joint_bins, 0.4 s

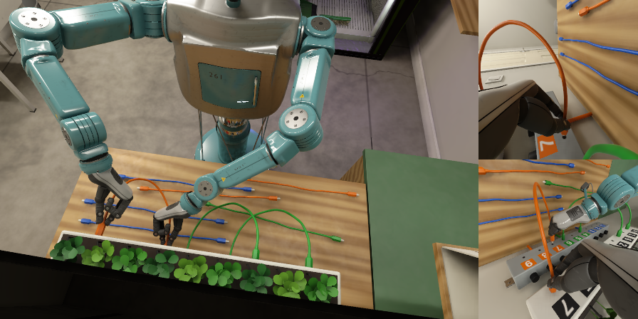R joints 123 43 -115 94 88 -44 -63, 639 -225 294, 76 -32 -56, 0 87 -50, 0, tips 15 40 125, 17 57 127, 7 45 63. L joints 97 0 -119 65 34 -14 12, 644 -105 131, 77 -3 -64, 4 100 0, 0, tips 16 -36 125, 16 -55 126, 6 -45 65. Torso joints 304. Base. Camera 764 96 975, -44 -3 -90, -14 99 3

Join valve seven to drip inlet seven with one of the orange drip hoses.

128 128 128 128 128 128 128 0 128 128 128 128 128 128 128 128 128 128 126 126 124 131 131 127 1 128 128 128 128 128 128 128 128 128 128 128 128 128
